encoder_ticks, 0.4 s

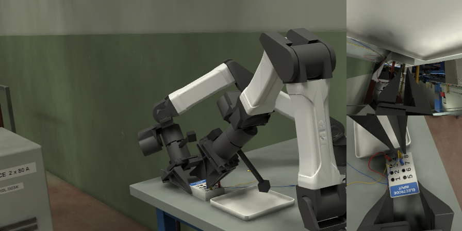R joints 20 56 59 81 60 60, 404 -47 14, -39 38 -84, 69 72 1, 60. L joints 51 7 127 -1 111 19, 356 6 43, 70 -30 -65, 39 92 0, 13. Camera 10 1286 491, 31 -93 -20, -95 -30 -9
2280,2687,2715,2968,2733,2727,60,2634,2133,3492,2042,3315,2266,13

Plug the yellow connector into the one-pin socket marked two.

2280,2688,2713,2969,2733,2728,50,2634,2133,3492,2039,3311,2262,0
